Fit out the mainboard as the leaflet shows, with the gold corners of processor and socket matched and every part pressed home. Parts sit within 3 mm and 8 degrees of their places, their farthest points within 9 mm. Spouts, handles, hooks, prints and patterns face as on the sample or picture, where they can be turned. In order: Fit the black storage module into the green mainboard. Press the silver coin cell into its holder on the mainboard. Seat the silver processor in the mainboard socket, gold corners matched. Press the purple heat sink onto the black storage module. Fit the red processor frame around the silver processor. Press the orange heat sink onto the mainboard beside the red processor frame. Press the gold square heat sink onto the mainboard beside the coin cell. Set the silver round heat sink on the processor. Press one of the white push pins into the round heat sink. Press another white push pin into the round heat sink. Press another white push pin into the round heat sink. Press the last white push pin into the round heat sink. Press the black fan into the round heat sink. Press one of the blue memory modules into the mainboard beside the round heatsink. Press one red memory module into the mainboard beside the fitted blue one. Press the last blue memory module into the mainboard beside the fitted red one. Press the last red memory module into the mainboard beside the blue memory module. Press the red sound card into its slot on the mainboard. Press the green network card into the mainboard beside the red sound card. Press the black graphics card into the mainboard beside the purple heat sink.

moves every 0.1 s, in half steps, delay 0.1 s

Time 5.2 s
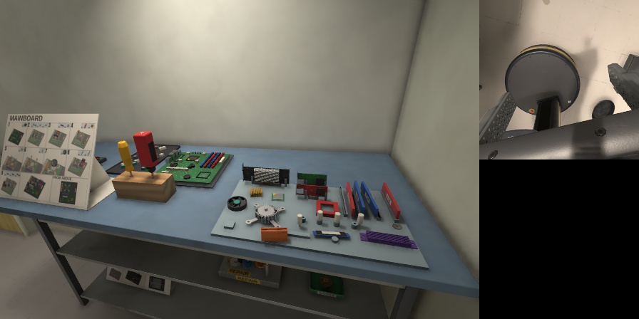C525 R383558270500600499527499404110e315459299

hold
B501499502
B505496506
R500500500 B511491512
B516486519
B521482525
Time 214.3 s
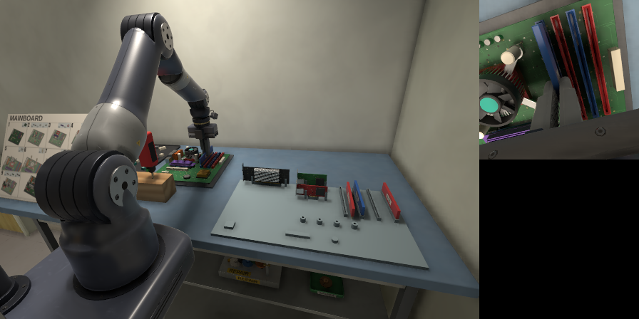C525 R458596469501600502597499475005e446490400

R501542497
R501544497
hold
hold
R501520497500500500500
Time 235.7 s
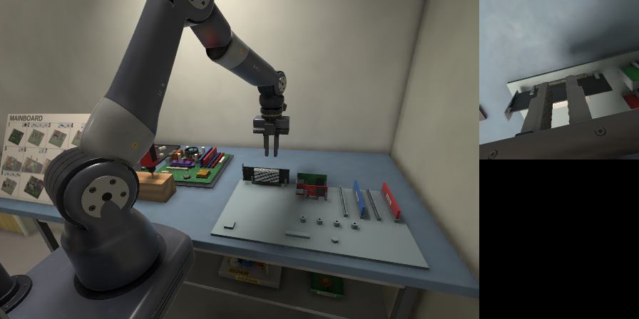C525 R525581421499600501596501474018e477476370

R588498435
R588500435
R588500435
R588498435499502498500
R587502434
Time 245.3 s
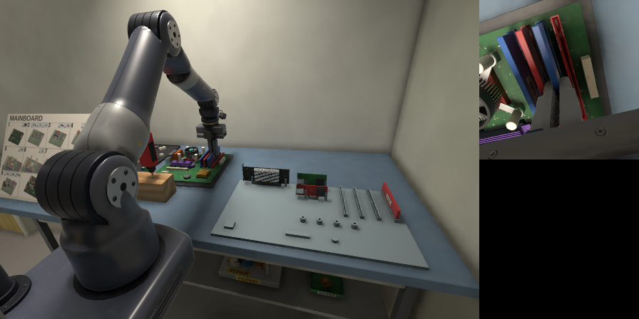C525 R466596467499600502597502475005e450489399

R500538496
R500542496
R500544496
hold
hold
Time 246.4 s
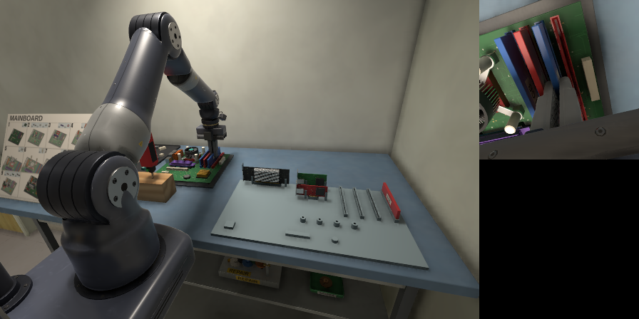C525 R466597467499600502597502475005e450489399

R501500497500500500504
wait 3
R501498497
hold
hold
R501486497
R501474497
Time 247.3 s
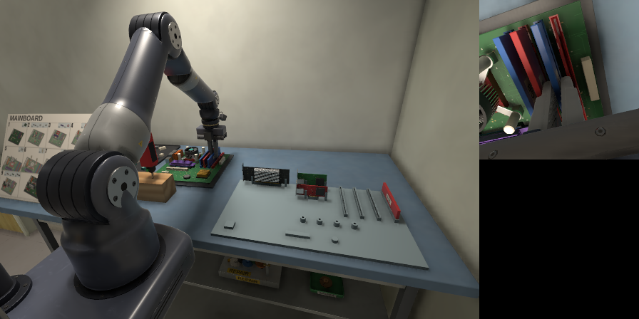C525 R466597467499600502597502475008e450489398

R499468498
R500472500
R502482499
R501494497
hold
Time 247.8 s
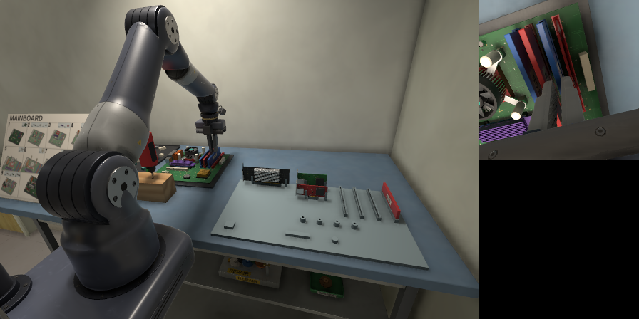C525 R466591467499600502597502475008e450487397

hold
R503490496500500500510
R508478494
R523468483
R540466470
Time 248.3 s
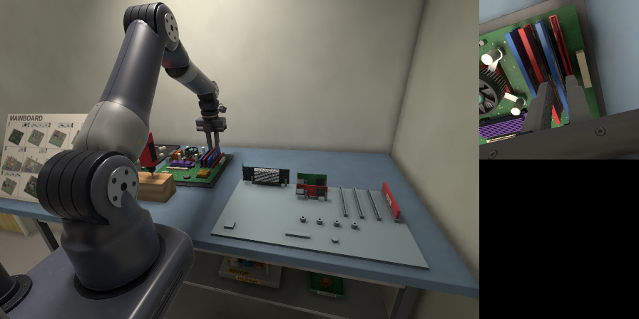C525 R468587466499600502597502475018e451484394

R562470454
R578476443
R587482438
R591490436
R591496436
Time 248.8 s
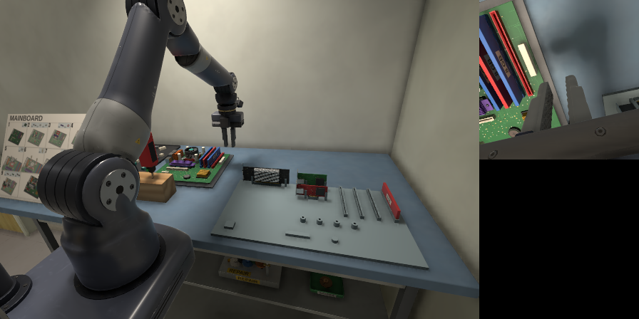C525 R489582451498600502597502475018e460478385

R592498435499502498500
R590498434
R590498434
R591500436
R591500436
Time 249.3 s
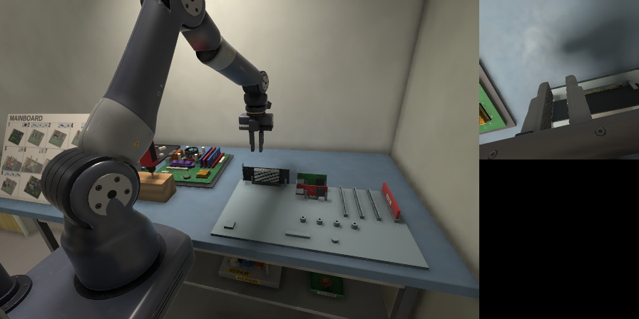C525 R514581434499600502597501474018e471477376

R591498436
R591498436
R591500436499502498500
R591500436
R591498436
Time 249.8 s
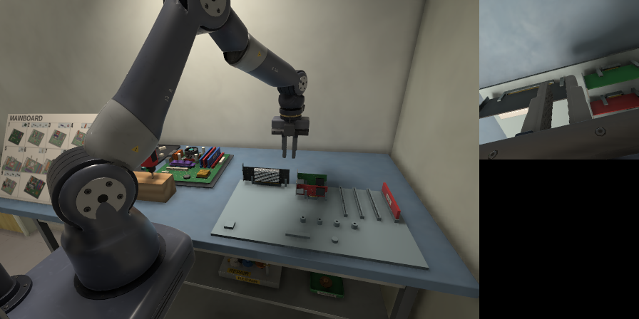C525 R539581416499600501596501473018e483480369

R591498436
R591500436
R591500436
R591498436498502501500
R589500437
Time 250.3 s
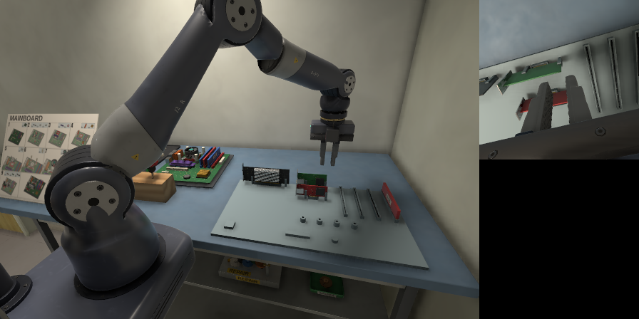C525 R565581398499600500596501473018e497488362

R589502437
R589504437
R588510440
R585518442
R568528453501502497500
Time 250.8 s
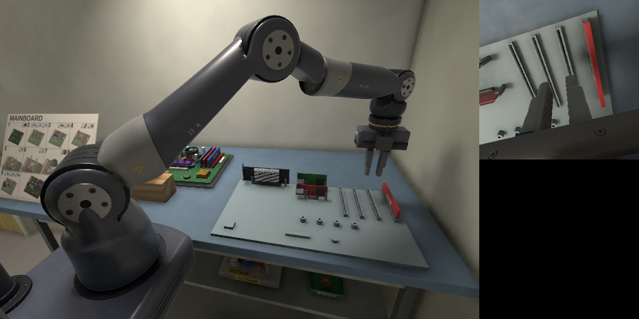C525 R589584381498600500596502472018e512506355

R546534467
R525528482499500498500
R508520494
R500510500
R497504499
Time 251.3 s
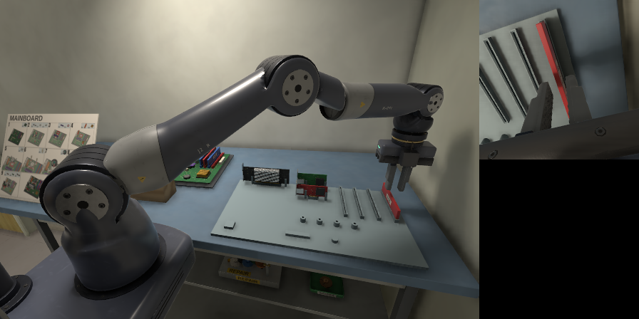C525 R596591377499600500596501472018e516516354

hold
hold
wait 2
R496498502
R495498503
hold
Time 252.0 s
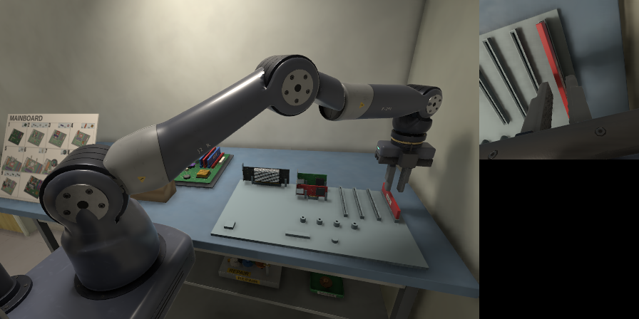C525 R595591377499600500596501472018e516515354

hold
hold
R498506496
R498516496
R498528496501500497500
R497534499
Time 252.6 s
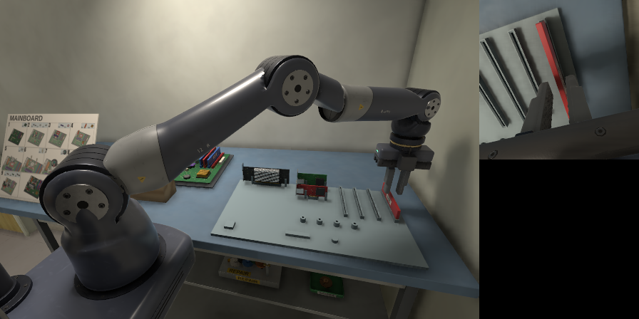C525 R595594377500600500596500472018e516515354

R497528499
R497518499
R497506499
hold
hold
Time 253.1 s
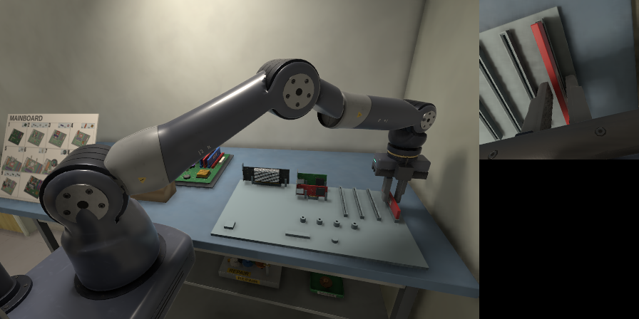C525 R595599377500600500596500472018e517517354

R497498499500500500482
hold
hold
hold
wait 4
R500490500
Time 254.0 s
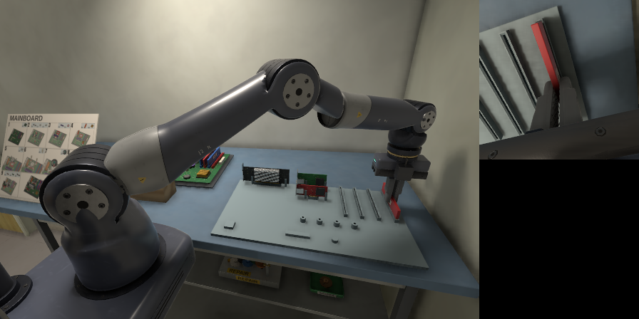C525 R595599377500600500596500472005e517517354

R498476501
R494456501
R489440506
R471428518
R450424533
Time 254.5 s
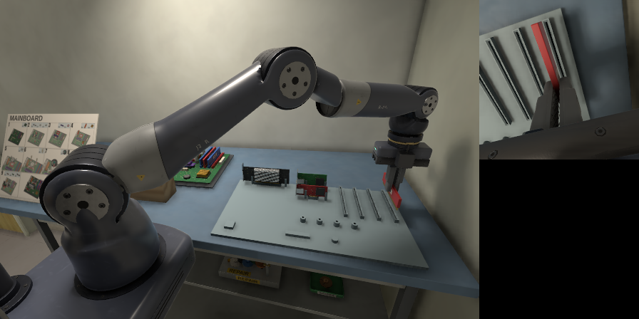C525 R593587378500600500596500472005e513509354

R431436545
R418456555
R412472560500498500500
R410482561
R408490562
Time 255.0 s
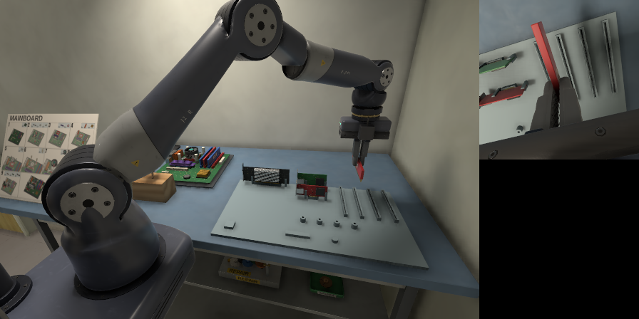C525 R571576394501600500596499473005e498489360

R408496562
R408498562
R408498562
R408498562501498502500
R408498562
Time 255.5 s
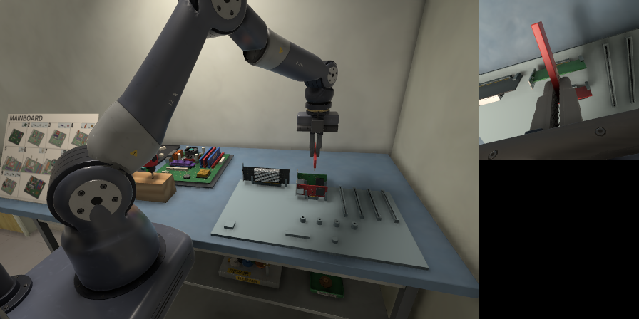C525 R547576411501600500596499473005e485480367

R411498563
R410498561
R410498561
R410498561
R410500561500498500500
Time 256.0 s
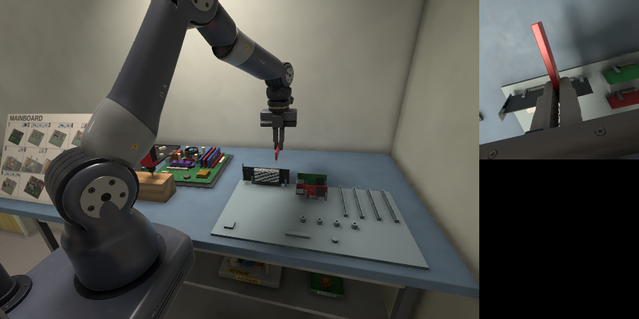C525 R522576429500600500596500474005e473476373

R411498563
R413498562
R412498560
R410500561
R412502560
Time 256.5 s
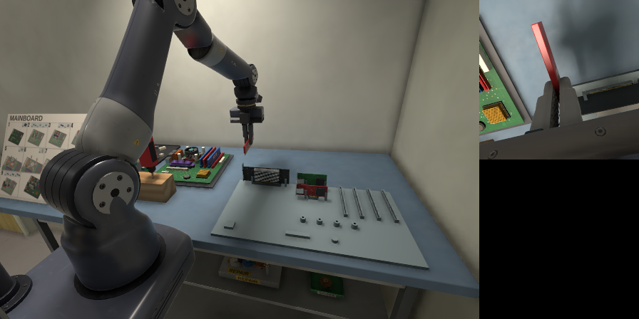C525 R500576445501600500597499474005e464476380

R411506563
R412514560502498499500
R419528556
R427540550
R449548536501500502500
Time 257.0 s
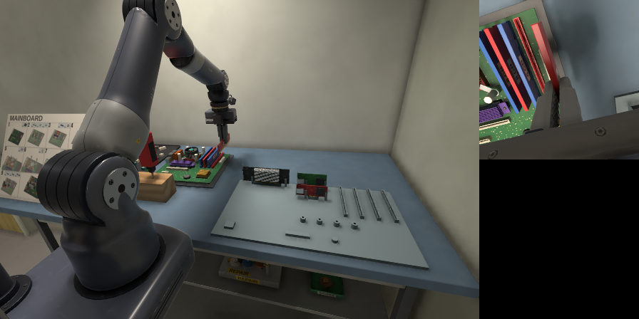C525 R475583463501600501597499475005e453482392

R470550520
R488538507
R496522500
R499510498
hold
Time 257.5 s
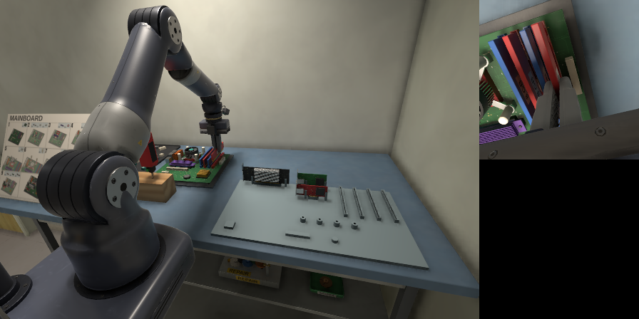C525 R470592466501600501597500475005e452487397

R501500497
hold
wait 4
R503498496
hold
hold
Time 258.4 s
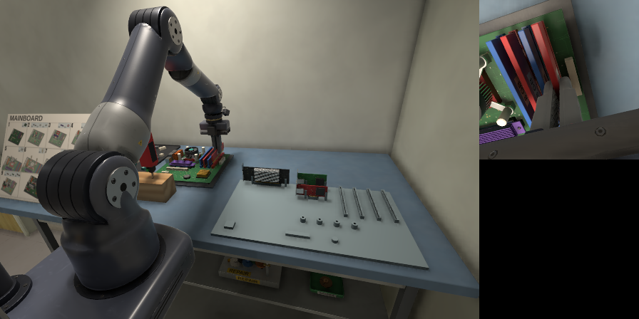C525 R471592466501600501597500475005e452487397

hold
R500504496501500502500
R500510496503500505500
R498510496
R496508497
R495508498
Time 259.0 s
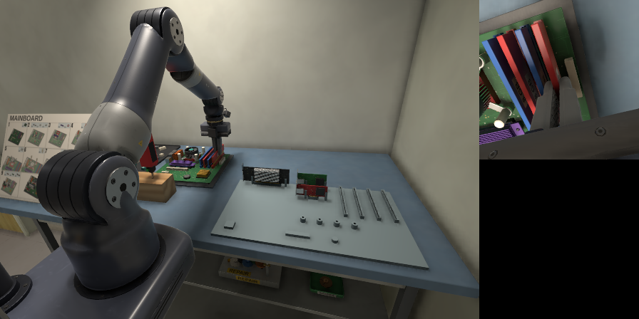C525 R470594466498600502597502475005e452488397

R499510498
R501512497
R501516497
R501520497498500501500
R501526497
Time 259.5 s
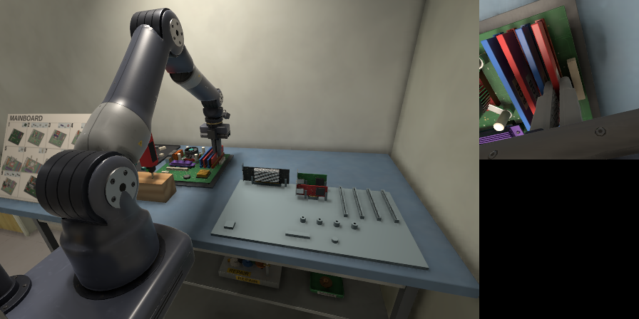C525 R470595466498600503597502475005e453488398

R501532497
R501536497
R501540497
R501544497
R501538497
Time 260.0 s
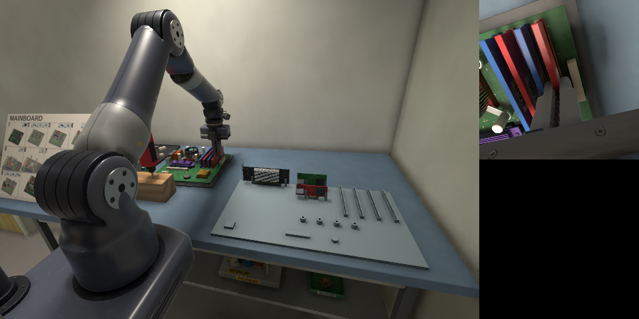C525 R470597466498600502597503475005e453490398

hold
hold
R501520497
R503504496500500500500
R503500496
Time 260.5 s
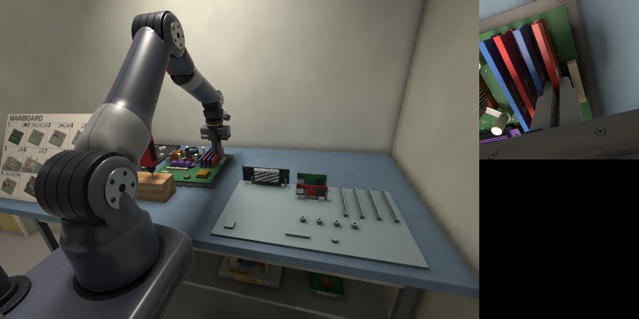C525 R470597466498600503597503475005e453489398

hold
hold
R503500496500500500510
R503500496500500500504
hold
hold
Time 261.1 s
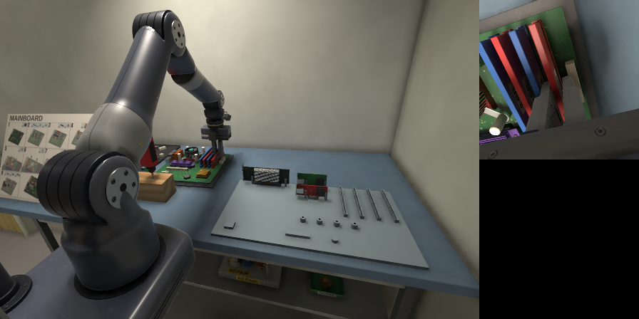C525 R470597466498600503597503475009e453489398

hold
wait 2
R501488497
R501476497
R499468498
R499470498
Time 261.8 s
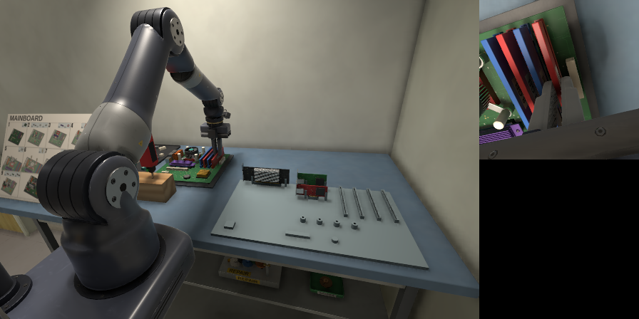C525 R470593466498600503597503475008e452487396

R499482498
hold
hold
R503490496500500500511
R506478494500502500500
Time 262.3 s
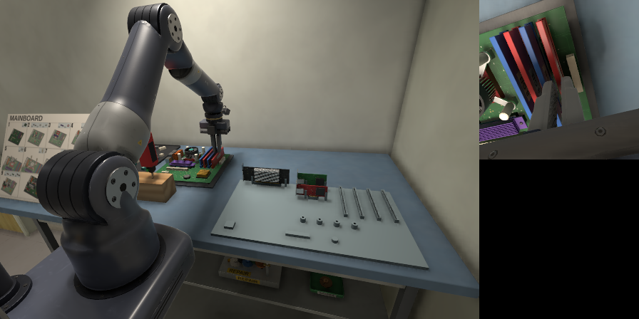C525 R470590466498600502597503475011e452486395

R517464484500506500500
R527458470500510500500
R542462455500520500500
R554470444499530498500
R558480442499536498500
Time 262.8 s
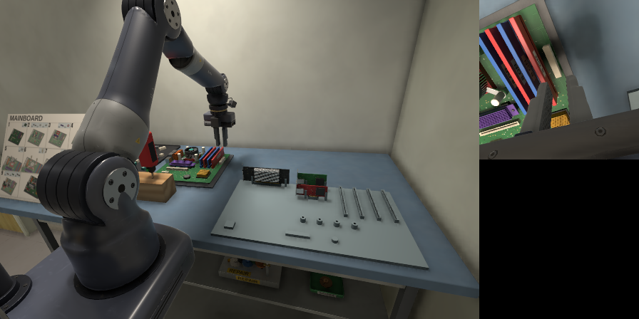C525 R479581457499600503592502461019e455479387

R556486443500538500500
R554492444500536500500
R554494444499536498500
R554496444497536499500
R554498444498536501500
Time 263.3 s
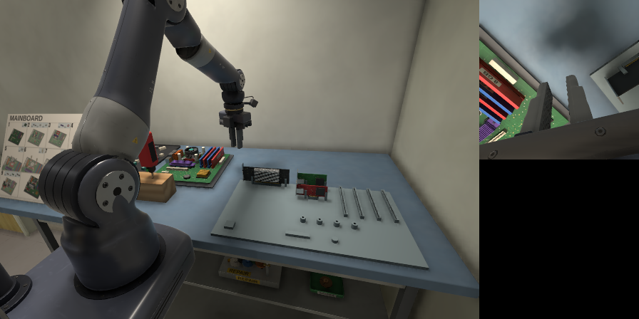C525 R494579442500600502573502431019e460474378

R554500444500536500500
R555498446499536498500
R553498447499536498500
R554500444498536501500
R553500442498536501500
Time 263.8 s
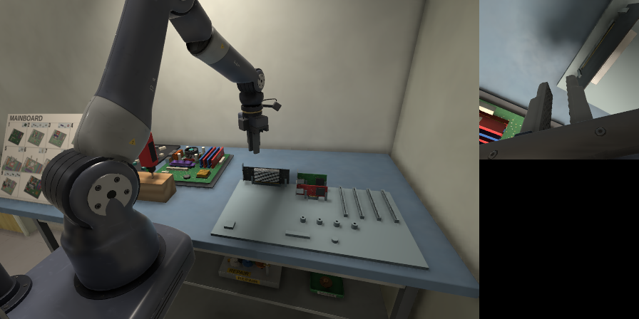C525 R508579428501600502548502412019e465472372

R554498444500536500500
R555498446499538498500
R555498446497538499500
R552500445498536501500
R552502445500536500500
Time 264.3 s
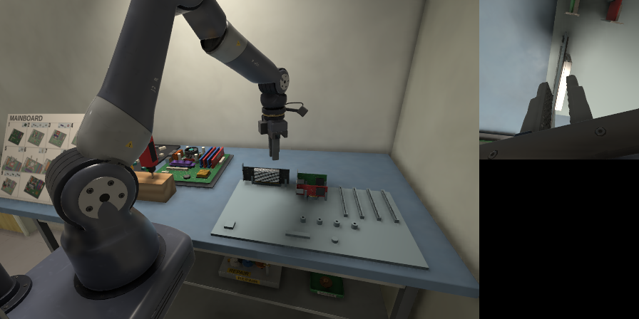C525 R524579412500600501511501401019e473471365

R553504447500536500500
R555506446499536498500
R558510442499534498500
R557516441498532501500
R550526449498524501500
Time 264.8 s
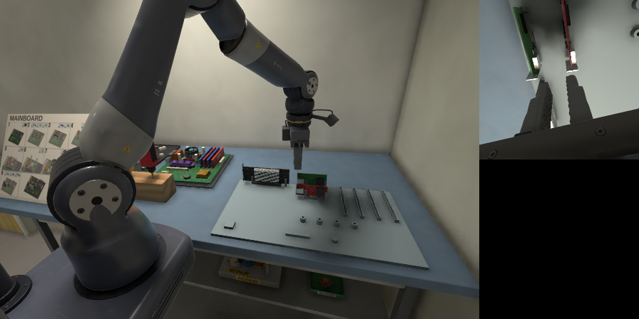C525 R540581396500600501479501402019e481474359

R538534462500514500500
R520528478
R507520492
R499510498
R497506499
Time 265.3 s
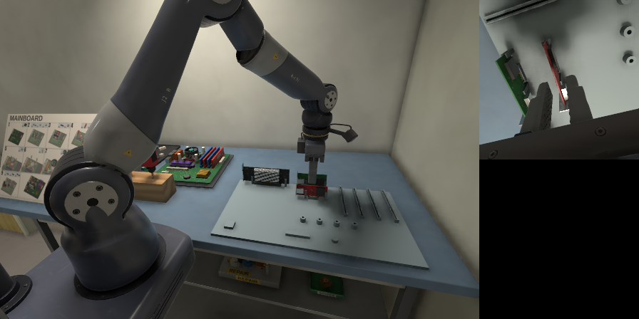C525 R545588391500600501472501404019e487477358

hold
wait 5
R498498501
hold
hold
hold
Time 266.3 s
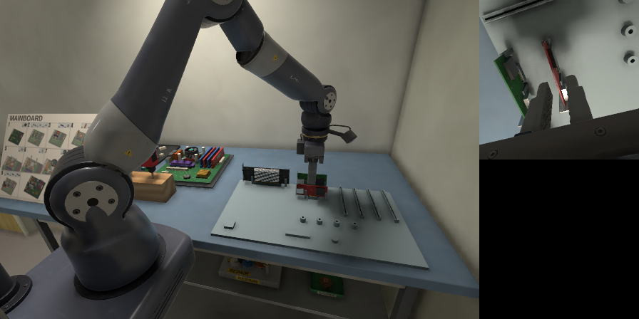C525 R545588391500600500473501404019e487477359

R501506502
R503514505
R503524505499500498500
R501530502
R499528498
R499518498
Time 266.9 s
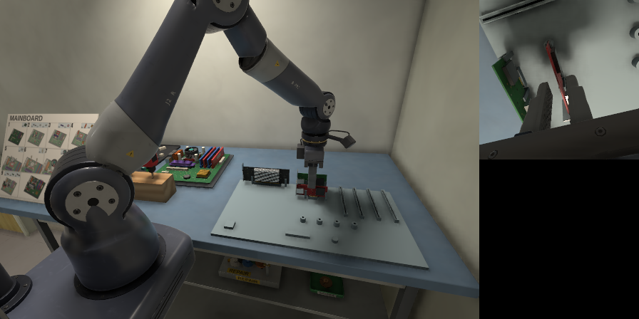C525 R546594392501600500473500404019e489481361

R499508498
hold
hold
hold
R498498501500502500480
hold
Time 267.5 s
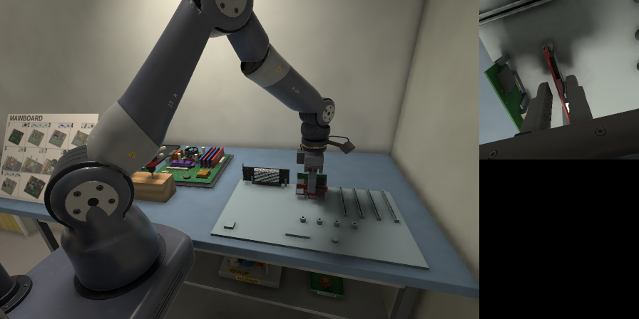C525 R546596392501600500472500404019e490481361

R500498500500500500500
hold
hold
hold
hold
hold
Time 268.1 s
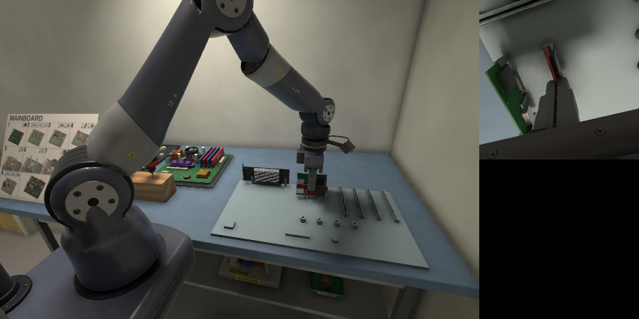C525 R546596392501600500472500404001e490481361

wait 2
R497488499
R497478499
R499466498
R498454501
R491442509
R479434520
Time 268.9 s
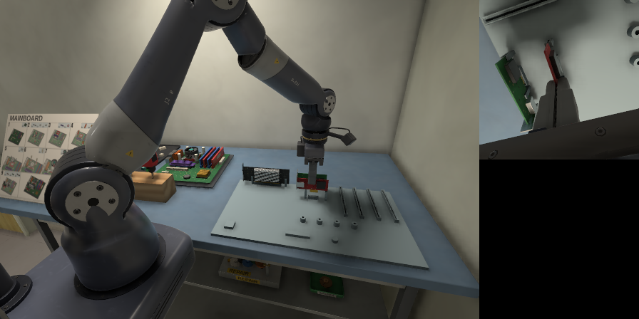C525 R546588392501600500472500404001e485477359

R458442540
R439456560
R427472571
R424482574500498500500
R424490574
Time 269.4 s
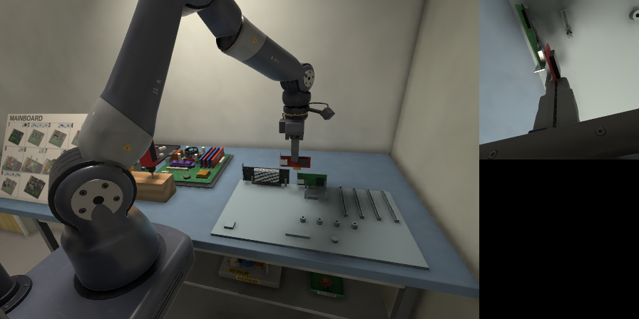C525 R533576405501600500472500404001e476472362

R424494574
R419498570
R416498563
R409498555
R406500550
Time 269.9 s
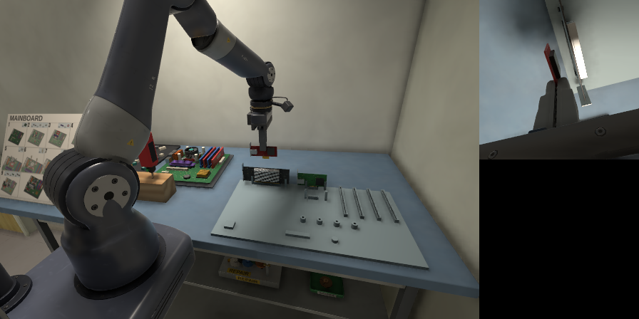C525 R509575427501600500473500404001e464470370

R402500545
R400498542500498500500
R398498534
R399500527
R397500523
